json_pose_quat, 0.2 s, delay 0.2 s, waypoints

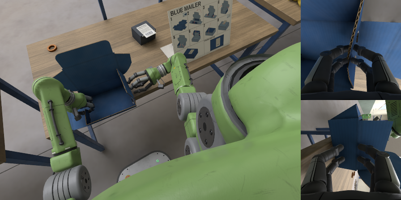R 475 -145 867, 6 96 -26, 2 26 96, 34, tips 18 -25 146, 18 25 147, -18 25 146, -18 -25 147. L 488 98 836, 10 -17 -98, 8 98 -16, 0, tips 18 11 146, 18 -4 141, -18 -8 143, -18 6 142. Base. Camera 86 -32 1487, 40 -22 -89, -48 -88 0
{"right": {"position": [0.475, -0.145, 0.867], "rotation": [0.020, 0.026, 0.794, 0.607], "gripper": 0.034, "thumb": [0.018, -0.025, 0.146], "index": [0.018, 0.025, 0.147], "middle": [-0.018, 0.025, 0.146], "ring": [-0.018, -0.025, 0.147]}, "left": {"position": [0.488, 0.098, 0.836], "rotation": [0.052, 0.038, 0.994, -0.084], "gripper": 0.000, "thumb": [0.018, 0.011, 0.146], "index": [0.018, -0.004, 0.141], "middle": [-0.018, -0.008, 0.143], "ring": [-0.018, 0.006, 0.142]}, "base": [0.000, 0.000, 0.000]}

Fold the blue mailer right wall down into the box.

{"right": {"position": [0.475, -0.145, 0.866], "rotation": [0.016, 0.023, 0.795, 0.606], "middle": [-0.018, 0.026, 0.147]}, "left": {"position": [0.488, 0.095, 0.821], "rotation": [0.217, 0.048, 0.972, -0.078], "gripper": 0.001, "thumb": [0.018, -0.001, 0.141], "index": [0.018, 0.012, 0.132], "middle": [-0.018, 0.005, 0.136], "ring": [-0.018, -0.006, 0.136]}}
